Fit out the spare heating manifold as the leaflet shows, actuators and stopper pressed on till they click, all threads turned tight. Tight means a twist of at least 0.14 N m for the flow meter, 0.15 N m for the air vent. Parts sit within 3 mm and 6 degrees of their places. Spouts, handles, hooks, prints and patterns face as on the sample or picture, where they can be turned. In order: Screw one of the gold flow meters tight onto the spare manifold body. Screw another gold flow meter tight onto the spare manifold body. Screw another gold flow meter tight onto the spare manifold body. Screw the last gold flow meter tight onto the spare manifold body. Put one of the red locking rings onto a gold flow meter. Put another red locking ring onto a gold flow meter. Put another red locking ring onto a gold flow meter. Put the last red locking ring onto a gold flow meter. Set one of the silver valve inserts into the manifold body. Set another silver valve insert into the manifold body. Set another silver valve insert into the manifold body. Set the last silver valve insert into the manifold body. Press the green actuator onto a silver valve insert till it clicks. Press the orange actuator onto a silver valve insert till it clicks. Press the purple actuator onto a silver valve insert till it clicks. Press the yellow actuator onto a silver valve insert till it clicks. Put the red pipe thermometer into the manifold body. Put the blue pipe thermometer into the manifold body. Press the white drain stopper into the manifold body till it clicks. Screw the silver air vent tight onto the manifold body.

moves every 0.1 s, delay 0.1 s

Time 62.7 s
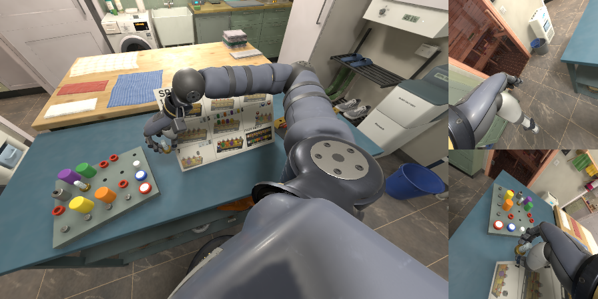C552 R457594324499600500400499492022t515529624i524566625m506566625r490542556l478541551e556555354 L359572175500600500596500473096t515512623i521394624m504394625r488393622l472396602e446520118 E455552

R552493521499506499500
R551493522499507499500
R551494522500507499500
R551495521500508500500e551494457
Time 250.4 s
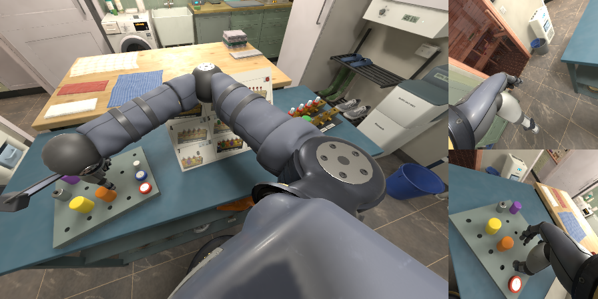C552 R410602297501600500418501557050t515514624i524579626m507579626r490540566l478539559e490552343 L359572175500600500596500473096t515512623i521394624m504394625r488393622l472396602e446520119 E455552

R484512491500503500500
R492511496
R498509499
R501505500
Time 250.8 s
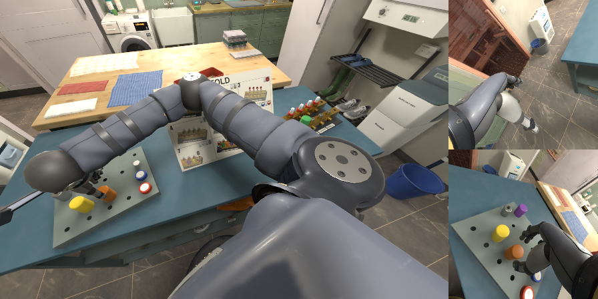C552 R405608294501600500420501559050t515514624i524579626m507579626r490540566l478539559e482554337 L359572175500600500596500473096t515512623i521394624m504394625r488393622l472396602e446520119 E455552

hold
hold
hold
R500504501
R500509502
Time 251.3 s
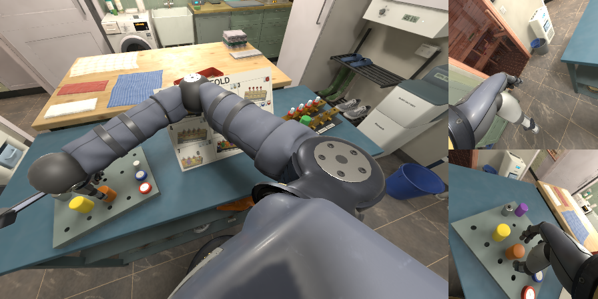C552 R405608294500600500420500559050t515514624i524579626m507579626r490540566l478539559e482555337 L359572175500600500596500473096t515512623i521394624m504394625r488393622l472396602e446520119 E455552

R500513503
R500514502t500504500i500495500m500495500
R500511501t500505500m500494500
R500507500t500505500i500494500m500494500
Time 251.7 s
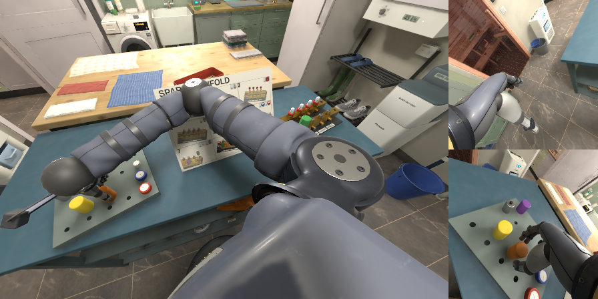C552 R405614295501600500420501559045t515516624i524577626m507577626r490540566l478539559e483558337 L359572175500600500596500473096t515512623i521394624m504394625r487393622l472396602e446520118 E455552

R500504500t500504500i500494500m500494500
R501503500t500504500i500494500m500494500
Rt500504500i500494500m500494500
Rt500501500i499498500m500499500
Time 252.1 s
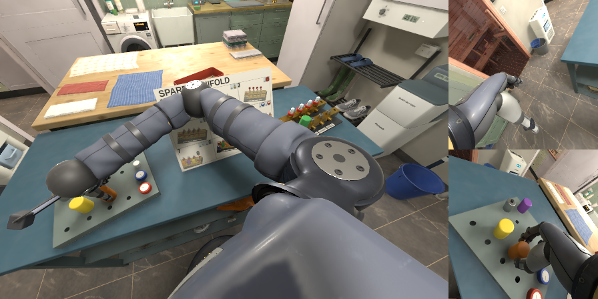C552 R404615295500600500419500559034t515520624i524570626m507570626r490540566l478539559e483560337 L359572175500600500596500473096t515512623i521394624m504394625r488393622l472396602e446520119 E455552

R500500500t501516497i499492498m499493497r500500499l501500499
Rt503532490i498485495m499486494r500500497l501500497
R500499500t505542483i497480493m499481491
R500494500t505540484r500500497l501500497e500492501
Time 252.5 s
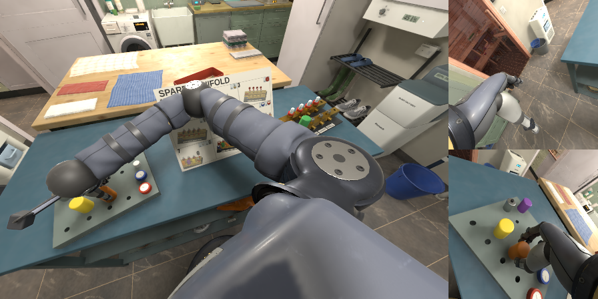C552 R405615295500600500420500559031t515523624i524568625m506568625r490540564l479539557e483560337 L359572175500600500596500473096t515512623i521394624m504394625r487393622l472396602e446520119 E455552

R503487502t505541483i497478492m500479491r500500497e502489503
R513482507500497500500l500500498
R525480513500494500500r500500497l500500498
R536480519500492501500
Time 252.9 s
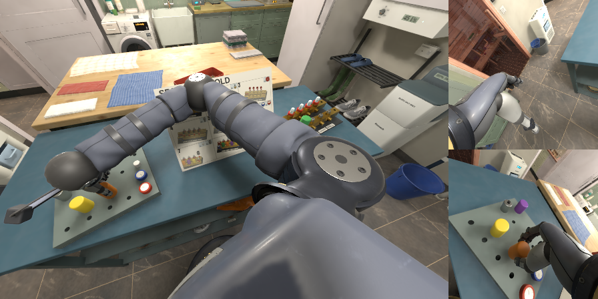C552 R407611296500600500419500558030t515523624i524568625m507568625r490540561l479539555e485556339 L359572175500600500596500473096t515512623i521394624m504394625r487393622l472396602e446520119 E455552

R543481523500491500500r500501497l500501498
R546482524500490500500e553487527
R547483524500490500500e559487523
R547483524500490499500r500501499l500501499e562490519
